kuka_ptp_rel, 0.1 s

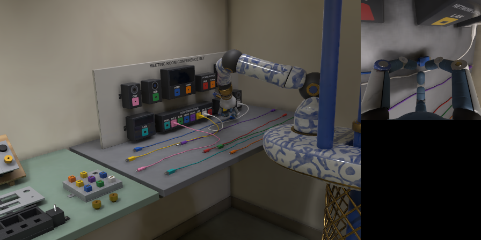R joints -23 70 -57 84 47 29 85, 654 -232 28, 27 -51 -82, -57 -77 30, 19, tips 0 -17 133, 15 9 132, -15 9 133. Torso joints 513. Base. Camera -556 1262 526, 71 -65 -26, -69 -73 -5

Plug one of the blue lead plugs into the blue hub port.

PTP_REL {A1 0.23, A2 0.56, A3 -0.28, A4 -0.81, A5 -0.11, A6 0.67, A7 0.70}
